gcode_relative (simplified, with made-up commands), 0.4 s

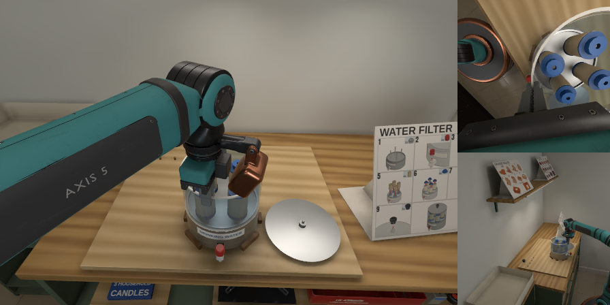R 396 -363 203, 0 0 -100, 87 -50 0, 3. Camera 65 -326 573, 77 -19 -61, -23 -97 1

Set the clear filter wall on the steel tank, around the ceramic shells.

G91 G1 X0.6 Y0.5 Z-0.9 A0.2 B0.3 C0.0 S18.1
